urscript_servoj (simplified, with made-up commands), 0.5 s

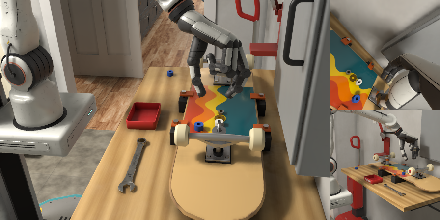R joints 9 -1 110 -24 35 -14, 630 -122 182, 2 -29 -96, 100 0 2, 49, tips 22 31 176, 34 103 178, 9 100 178, -14 57 94, -30 55 85. Torso joints 492. Base. Camera 647 -903 573, -16 85 -50, 99 16 -4
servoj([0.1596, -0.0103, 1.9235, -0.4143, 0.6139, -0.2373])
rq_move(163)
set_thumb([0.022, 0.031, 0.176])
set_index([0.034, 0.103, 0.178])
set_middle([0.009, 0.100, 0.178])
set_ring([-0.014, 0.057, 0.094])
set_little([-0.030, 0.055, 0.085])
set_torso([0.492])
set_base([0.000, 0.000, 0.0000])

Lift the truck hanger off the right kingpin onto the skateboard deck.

servoj([0.1621, 0.0975, 1.7495, -0.6089, 0.8885, 0.1532])
rq_move(201)
set_thumb([0.022, 0.041, 0.177])
set_index([0.034, 0.091, 0.178])
set_middle([0.009, 0.092, 0.178])
set_ring([-0.014, 0.057, 0.093])
